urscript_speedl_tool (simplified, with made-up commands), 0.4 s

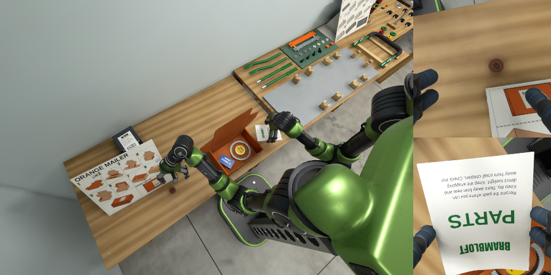R 392 936 461, 9 100 -3, 2 -4 -100, 98, tips 0 -58 146, 12 57 146, -12 57 147. L -108 904 189, 8 97 -24, -95 0 -31, 91, tips 0 55 145, 12 -53 146, -12 -54 146. Base. Camera 1885, 4 91 41, 100 -5 0

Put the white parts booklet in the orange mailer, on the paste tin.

right: speedl(in_tool([-0.242, 0.090, -0.004, 0.09, -0.11, -0.50]), a=5)
right: rq_move(86)
right: set_thumb([0.000, 0.000, 0.000])
right: set_index([0.000, 0.000, 0.000])
right: set_middle([0.000, 0.000, 0.000])
left: speedl(in_tool([-0.001, 0.000, 0.000, 0.00, 0.00, 0.00]), a=5)
left: rq_move(70)
left: set_thumb([0.000, 0.000, 0.000])
left: set_index([0.000, 0.000, 0.000])
left: set_middle([0.000, 0.000, 0.000])
set_base([0.000, 0.000, 0.000])
